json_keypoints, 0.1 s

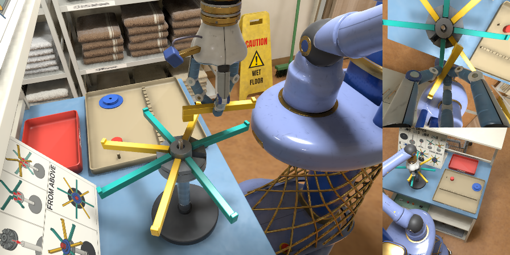R 401 141 265, 4 6 -100, -18 -98 -6, 8, tips 0 -17 147, 10 6 144, -4 6 146. Base. Camera 574 536 585, -23 -72 -66, -95 32 -2
{"arm": {"points": [397.0, 133.8, 384.5, 403.8, 154.2, 265.7, 398.8, 127.0, 263.9], "thumb": [0.0, -17.2, 146.9], "index": [10.0, 5.5, 144.2], "middle": [-4.2, 5.6, 145.6]}, "base": [0.0, 0.0, 0.000]}

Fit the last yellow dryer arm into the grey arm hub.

{"arm": {"points": [399.5, 183.9, 384.1, 408.4, 202.6, 265.5, 399.6, 184.1, 263.7], "thumb": [0.0, -4.2, 140.2], "index": [8.7, 0.8, 142.8], "middle": [-1.1, -6.3, 140.6]}}
